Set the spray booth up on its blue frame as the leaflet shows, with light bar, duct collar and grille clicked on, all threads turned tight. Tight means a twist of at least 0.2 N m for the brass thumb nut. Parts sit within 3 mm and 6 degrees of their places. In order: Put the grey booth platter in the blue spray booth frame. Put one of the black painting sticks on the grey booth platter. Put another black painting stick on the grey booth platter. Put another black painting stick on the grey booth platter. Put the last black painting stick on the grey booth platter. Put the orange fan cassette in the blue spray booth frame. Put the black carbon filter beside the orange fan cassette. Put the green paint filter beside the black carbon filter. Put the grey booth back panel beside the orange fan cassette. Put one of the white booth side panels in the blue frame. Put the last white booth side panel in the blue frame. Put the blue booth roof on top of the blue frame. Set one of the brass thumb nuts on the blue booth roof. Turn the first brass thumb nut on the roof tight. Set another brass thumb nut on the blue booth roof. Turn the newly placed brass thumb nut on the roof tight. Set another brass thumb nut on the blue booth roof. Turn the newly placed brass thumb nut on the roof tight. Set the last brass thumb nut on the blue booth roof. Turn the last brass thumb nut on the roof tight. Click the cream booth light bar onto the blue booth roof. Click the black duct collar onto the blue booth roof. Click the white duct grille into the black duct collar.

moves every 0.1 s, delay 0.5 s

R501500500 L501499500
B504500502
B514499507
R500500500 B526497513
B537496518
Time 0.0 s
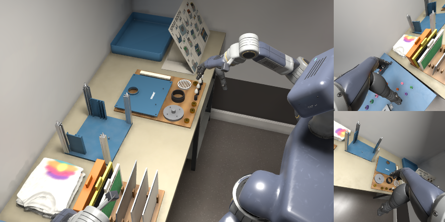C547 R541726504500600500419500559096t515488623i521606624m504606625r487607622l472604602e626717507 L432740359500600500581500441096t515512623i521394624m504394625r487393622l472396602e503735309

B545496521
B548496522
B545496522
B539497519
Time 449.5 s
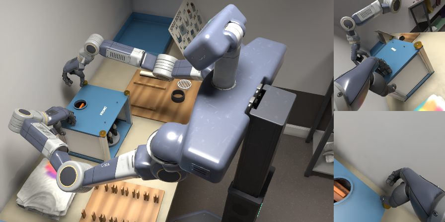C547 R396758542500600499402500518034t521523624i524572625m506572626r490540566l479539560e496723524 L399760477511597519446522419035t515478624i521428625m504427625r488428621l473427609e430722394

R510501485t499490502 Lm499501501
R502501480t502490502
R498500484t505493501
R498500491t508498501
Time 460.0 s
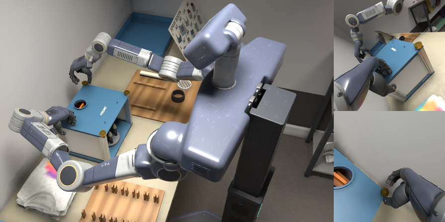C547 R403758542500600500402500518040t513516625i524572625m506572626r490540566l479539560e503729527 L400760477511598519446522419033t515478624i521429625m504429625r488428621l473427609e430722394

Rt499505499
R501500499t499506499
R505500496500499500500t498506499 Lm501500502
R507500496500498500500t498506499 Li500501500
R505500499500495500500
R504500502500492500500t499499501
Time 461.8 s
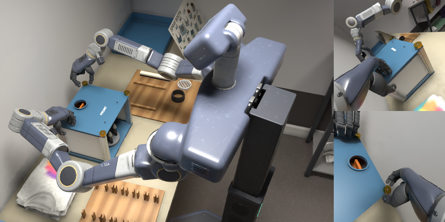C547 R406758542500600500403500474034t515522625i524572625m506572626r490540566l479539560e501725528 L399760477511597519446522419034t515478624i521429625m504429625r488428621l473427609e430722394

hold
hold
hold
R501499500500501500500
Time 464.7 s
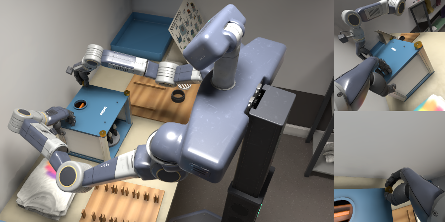C547 R405758541499600499444500583014t513531624i524558624m507564626r490542556l478542551e496728519 L399760477511597519446522419035t515478624i521428625m505428625r488428621l473427609e430722394

Rt500496500i500503500m500503500 Lm499502501
Rt501494500i500508500m500505499r500498503l500500503
Rt501496500i500510500m500503499r500499506l501498505
Ri500507501r500499505l501497504 Lm500501501
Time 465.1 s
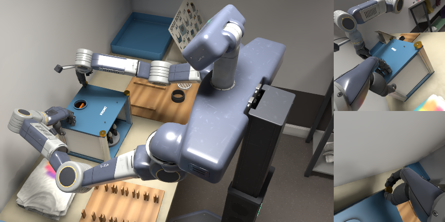C547 R405758542500600500466500594018t514530624i524560624m507566626r490542556l478542551e492725517 L399760477511597519446522419035t515478624i521428625m505428625r488428621l473427609e430722394

Rt501499500i500502501m499500500l501498504
R500500500500497500500r500500504l500499504
R500500500500478500500r500501504l500500503
R501500500500459500500
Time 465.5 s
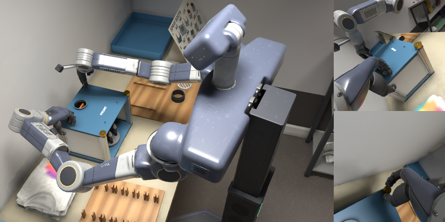C547 R406758542500600500466500594029t514524624i524567624m507570625r490540558l478542553e492725517 L400760477511597519446522419034t515478624i521429625m504429625r488428621l473427609e430722394

R502500500499451500500r500500502
R502500500499452500500e522508519
R501500500500470501500
R500499500500489501500
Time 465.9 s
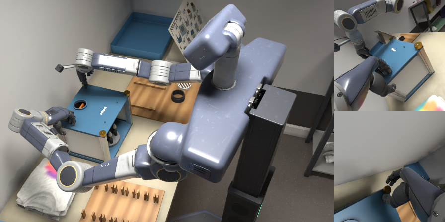C547 R406758542500600500460500592033t515523624i524571625m506571625r490540564l478539558e495727519 L399760477511597519446522419034t515478624i521429625m504429625r488428621l473427609e430722394

hold
Rt500503500i500495500m500496500 Li500499500m500500501
Rt500511500i500489500m500489500
Rt501511498i499494499m500495499r500500499
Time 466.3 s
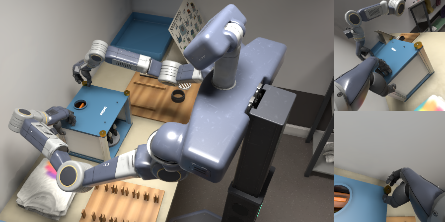C547 R406758543501600500411501546033t515523624i524571625m506571625r490540566l478539559e504732526 L400760477511598519446522419034t515478624i521429625m504429625r488428621l473427609e430722394

Rt500501500i500497500m500498500r500501500
Rt501509498i499494499m500495498r500500499
Rt503527490i498484495m499485494r500500498l501500498
Rt506544478i496477490m499477489r500500497
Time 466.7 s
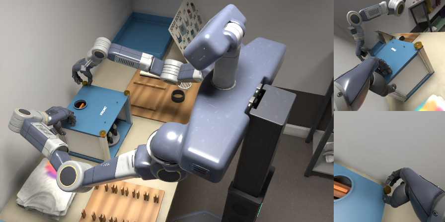C547 R406758542500600500409500542029t515524624i524568626m506569625r490540566l478539559e504732526 L399760477511597519446522419034t515478624i521429625m504429625r488428621l473427609e430722394

Rt507547473i496476489m499477488r500500497l501500497
R500500500500501500500i496475488r500500497
R500500501500507500500r500500497l501500498 Lm501501501
R500500500500513500500t505543476i497477489m501481490r500500497l500500498
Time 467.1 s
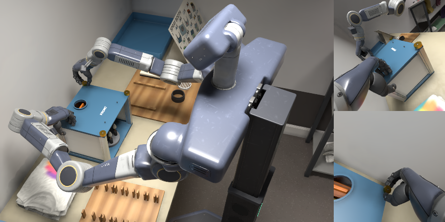C547 R406758542500600500409500542018t515529624i524562626m506563625r490540566l478539559e504732526 L399760477511597519446522419034t515478624i521429625m504428625r488428621l473427609e430722394

R499500500501515500500t504537481i495481492m501483492r500500497l500500498
R500500500501516500500t504531486i497483493m499485493l500500498 Lm500501501
R500500498500516500500t504529488i501484494m497488494r500501497l500501498
R499500498500516500500t504526490i498486495m498490495
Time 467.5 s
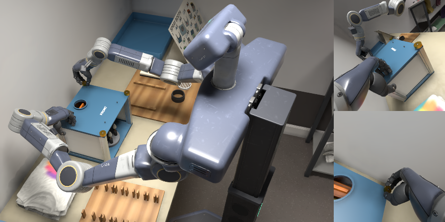C547 R406758542500600500410500544013t516531624i525560625m504560624r490540562l479539556e504732526 L399760477511598519446522419034t515478624i521429625m504428625r488428621l473427609e430722394

R499500499500516500500t505523492m500491496l500501499
R499500499500515500500t507522493i498488496r500501499l500501499
R499500499500515500500t508524492i497488496
R500500499500516500500t509526491i497488496m499490496r499501499l500501499
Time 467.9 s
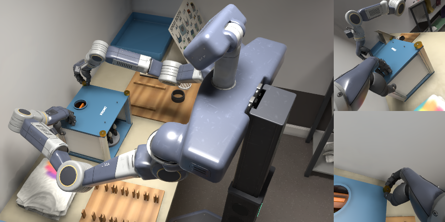C547 R406758543500600501423500564015t513531624i524562625m506560625r490540559l479539553e501732524 L399760477511598519446522419034t515478624i521429625m504429625r488428621l473427609e430722394

R500500499500516500500t510528489i497487495m499489495r499501499
R500500499500516500500t511529489i497486495m499488495r500502499
R500500499500516500500
R500500499500515500500t512529489r500501500
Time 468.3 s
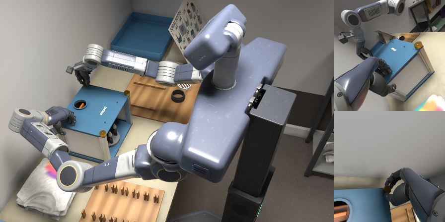C547 R406758543500600500440500580015t510530624i524560625m506561625r490541557l478541551e498730521 L399760477511598519446522419034t515478624i521429625m504429625r488428621l473427609e430722394

R500500499500510500500t513529489
hold
Rt514527490
hold
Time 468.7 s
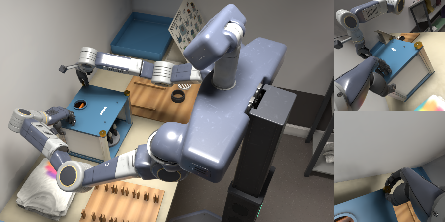C547 R406758542500600500460500592015t510531624i523561625m506561625r490543556l478542551e493726517 L399760477511598519446522419034t515478624i521429625m504429625r488428621l473427609e430722394

Li501500500
Rt515526490i498487495m500489495 Lm499501502
Rt512520493i498490496m500491496 Li500501500
Rt504507499i499496499m500497499
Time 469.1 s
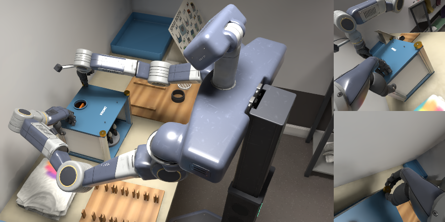C547 R406758542500600500471500596015t509531624i523561625m506561625r490543556l478542551e491725515 L399760477511598519446522419034t515478624i521429625m504429625r488428621l473427609e430722394

Rt499499500i500501500m499501500 Li499500500
Rt500498500i500502500m499502500 Lm500500501
Rt501497500i500503500m500503500
Rt501496500i500504500m500504500
Rt503494500i500508500m500508500r500498503l500498504
Rt504496500i500506500m500505500l500499503
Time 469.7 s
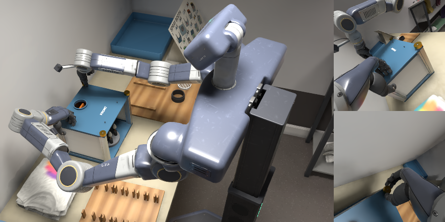C547 R406758542500600500471500596017t509529624i524561625m506562625r490543556l478542551e491725515 L400760477511597519446522419034t515478624i521429625m504429625r488428621l473427609e430722394

Rt504498501r500498507l501498506
Rr500500504l501500503
Rt502500500r500500503l500500503 Li501500500
Rr500500502l500500502 Lm501500501
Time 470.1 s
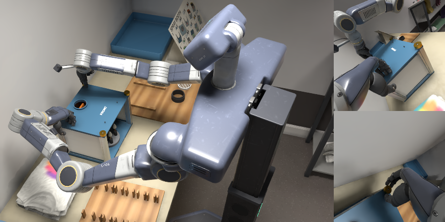C547 R406758542500600500471500596027t510525624i524567625m506568625r490543557l478541552e491725515 L399760477511597519446522419034t515478624i521429625m504428625r488428621l473427609e430722394

Rr500500502
Rr500500502
Rr500500502l501500501
hold
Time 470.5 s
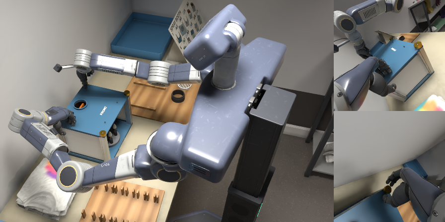C547 R406758542500600500471500596032t515523624i524570625m506571625r490541563l478540557e491725515 L399760477511597519446522419034t515478624i521429625m504428625r488428621l473427609e430722394

Rr500499501 Li499501500
R501500501500498500500 Lm500501502
R501500500500486500500
R501500500500474500500e517512517
R501500500500469500500 Lm499501501
R501499500500470500500
R500499500499482501500 Li500499500
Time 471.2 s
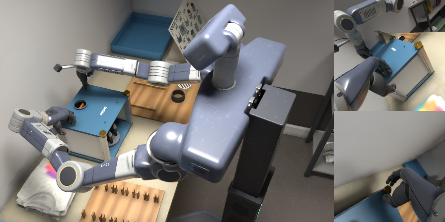C547 R406758542500600500471500596033t515523624i524570625m506571625r490540566l479540559e491725516 L399760477511597519446522419034t515478624i521428625m504428625r488428621l473427609e430722394

R500500500499494501500
R500500499500499500500
Rt500503500i500496500m501496500
Rt500511500i500489500m501489500
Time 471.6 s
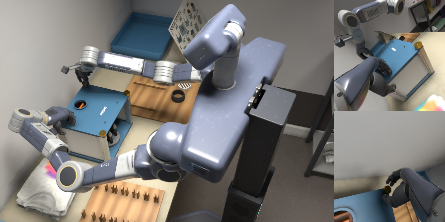C547 R406759542501600501437500578033t515523624i524570625m506571625r490540566l479540559e499730522 L399760477511597519446522419034t515478624i521429625m504429625r488428621l473427609e430722394

Rt501511498i499494499m500495498r500500499
Rt500501500i500497500m500498500r500501500
Rt501509498i499495499m499494498 Lm500500501
Rt503528490i498484495m499484494r500500498l500500498
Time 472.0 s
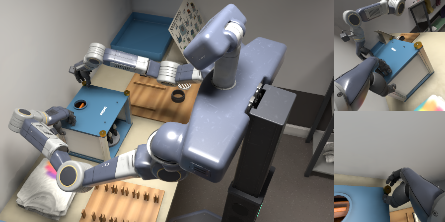C547 R406758542500600500429500571032t515523624i524570625m506571625r490540566l479540559e500731523 L400760477511597519446522419034t515478624i521428625m504429625r488428621l473427609e430722394

Rt506544478i497476490m499477489r500500497
Rt507547473i496476489m499477488l500500497 Li500501500m501501502
R500500501500501500500t507547472i494477489m500476487r500500497
R499500501500506500500t506543476i491483492m500478488r500500497l501501498
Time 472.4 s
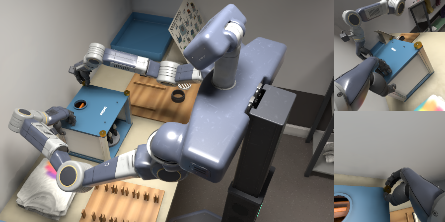C547 R406758542500600500429500571021t515528624i524564625m506565625r490540566l479540559e500731523 L400760477511597519446522419034t515478624i521428625m504429625r488428621l473427609e430722394

R499499501500510500500t505538481i491486494m500481491l501501498
R500500502500512500500t505531486i494488495m501484493r500500497l500501498
R500500502500513500500t505525490i494491496m501487494l500500498
R501500502500514500500t507519494i497494498m502489496r500501497l500500498 Lm500501501
